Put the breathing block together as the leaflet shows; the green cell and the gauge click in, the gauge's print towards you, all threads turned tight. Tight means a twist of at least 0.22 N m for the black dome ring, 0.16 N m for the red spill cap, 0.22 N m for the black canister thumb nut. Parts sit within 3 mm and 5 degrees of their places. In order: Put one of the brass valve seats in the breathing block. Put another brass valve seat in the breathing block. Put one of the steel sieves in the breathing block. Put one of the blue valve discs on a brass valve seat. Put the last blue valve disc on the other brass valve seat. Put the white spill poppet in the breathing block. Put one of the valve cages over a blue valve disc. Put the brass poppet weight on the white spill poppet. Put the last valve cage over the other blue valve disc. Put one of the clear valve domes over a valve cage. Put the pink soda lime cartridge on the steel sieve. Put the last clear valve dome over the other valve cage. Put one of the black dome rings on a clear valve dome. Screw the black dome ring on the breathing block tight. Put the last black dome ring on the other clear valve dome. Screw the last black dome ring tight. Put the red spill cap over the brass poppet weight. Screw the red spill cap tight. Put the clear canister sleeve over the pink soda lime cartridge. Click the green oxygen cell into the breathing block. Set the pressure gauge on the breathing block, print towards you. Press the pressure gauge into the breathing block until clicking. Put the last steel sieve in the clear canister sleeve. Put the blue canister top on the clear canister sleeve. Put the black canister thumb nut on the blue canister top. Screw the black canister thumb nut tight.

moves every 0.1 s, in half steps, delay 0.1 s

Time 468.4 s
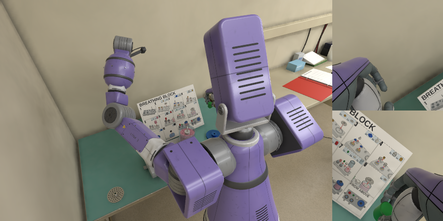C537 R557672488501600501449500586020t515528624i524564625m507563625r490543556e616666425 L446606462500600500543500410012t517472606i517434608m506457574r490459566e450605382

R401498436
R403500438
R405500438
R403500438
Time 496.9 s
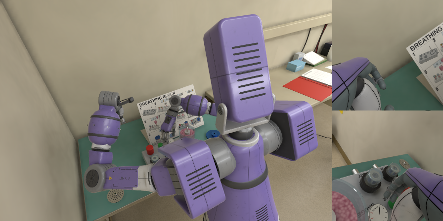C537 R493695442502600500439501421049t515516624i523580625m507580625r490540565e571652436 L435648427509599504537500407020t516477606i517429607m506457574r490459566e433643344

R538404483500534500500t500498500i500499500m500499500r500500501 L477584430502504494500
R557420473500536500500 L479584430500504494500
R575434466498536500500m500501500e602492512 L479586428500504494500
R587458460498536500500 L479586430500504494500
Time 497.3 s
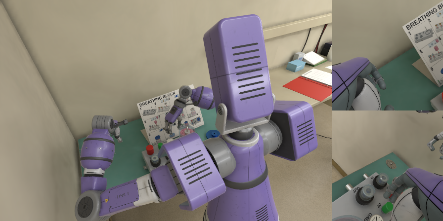C537 R502677438502600500422502438049t515515624i523579625m507579625r490540566e584649440 L430666413513599505534500406020t516477606i517429607m506457574r490459566e433647321

R593476456498536500500 L479586430502504494500
R599494454500536500500 L477588428502504494500
R595506454500536500500 L479586430500504494500
R593522456500536500500 L477590428500504494500
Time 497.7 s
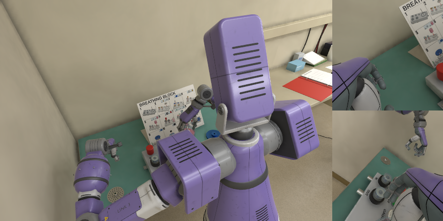C537 R521673430501600500408501460050t515514624i523579625m507579625r490540566e608649439 L426683399518598507531501405020t516477606i517429607m506457574r490459566e438646302

R589540458498536500500 L477588428500504494500
R575560464498536500500 L479586430500502496500
R559578471500534500500 L479584432500502496500
R540590481500534500500 L479584432500504496500
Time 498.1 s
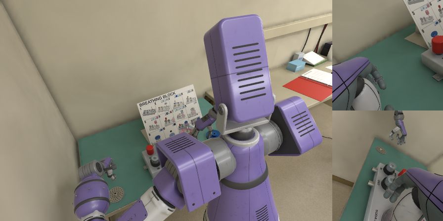C537 R538682422500600500401500485050t515514624i523579625m507579625r490540566e632649429 L422700384521597507529500404020t516477606i517429607m506457574r490459566e446653291

R522590488500532500500 L481576440500504496500
R510576494500526500500 L485564458500504496500
R504556498502518500500 L492552476
R500530500502510500500 L498528492
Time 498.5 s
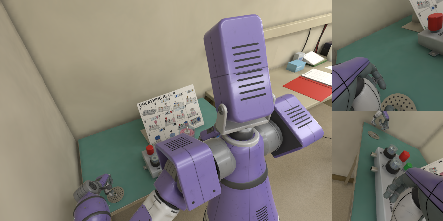C537 R543699420500600500400500506050t515514624i523579625m507579625r490540566e641652419 L419715374525597507526500404020t516477606i517429607m506457574r490459566e453658287

L500510498
R500502502 L500500500
hold
L500502500
L502510500
L502520500
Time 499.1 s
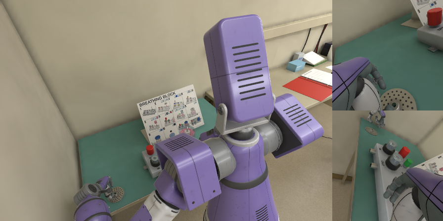C537 R543702420500600500400500509050t515514624i523579625m507579625r490540566e641654418 L418717373525597507526500403020t516477606i517429607m506457574r490459566e454660287

L502532500
L500538500
L502536500500500498500
L500526500
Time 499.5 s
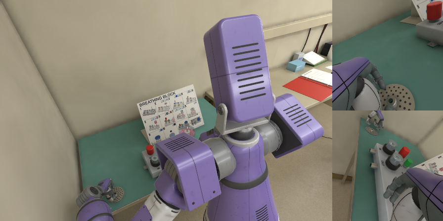C537 R543702420500600500400500509050t515514624i523579625m507579625r490540566e641654418 L419723373525597506526500403020t516477606i517429607m506457574r490459566e455662289

L500516500
hold
hold
Lt500498500i500503500
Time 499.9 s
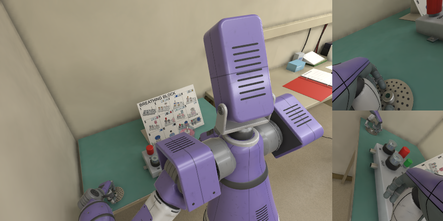C537 R543702420500600500400500509050t515514624i523579625m507579625r490540566e641654418 L419727373526596507526500403020t516477606i517429607m506457574r490459566e456664290

Lt501495500i501505500
hold
Li501505500
Li500505500
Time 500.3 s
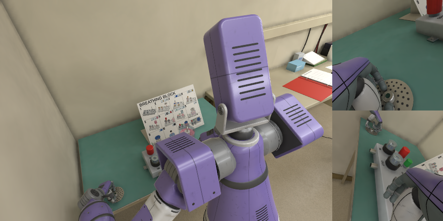C537 R543702420500600500400500509050t515514624i523579625m507579625r490540566e641654418 L419727373526596507526500403013t517473606i518433607m506457574r490459566e456664290

Lt500499500i500505500
Lt500498500i500505500
Lt500496500i500505500
Lt500497500i500499500
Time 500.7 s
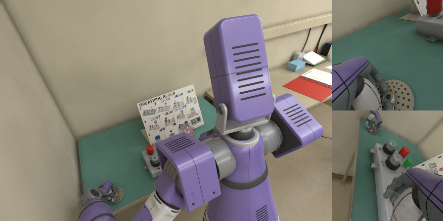C537 R543702420500600500400500509050t515514624i523579625m507579625r490540566e641654418 L419727373526596507526500403008t517471606i518439608m506457574r490459566e456664290

Lt500498499i500502498m500500499
Lt500496498i501505497m500500497r500500497
Lt501494497i502508496
L500498500m500500497r500500497
L502478502500502500500t501493497i502509496m500500497r500500497
L506454506500504500500i501509496m500500497
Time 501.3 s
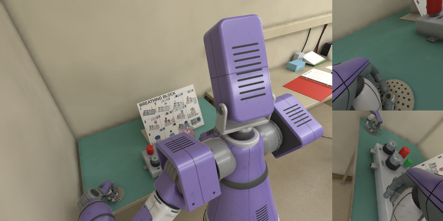C537 R543702420500600500400500509050t515514624i523579625m507579625r490540566e641654418 L419727373526596507526500403007t518469606i519439608m506457571r490459563e456664290

L522436520500510500500m500500497r500500497
L543428535500514500500
L563434553500514500500m500500497r500499497
L575446563500516500500
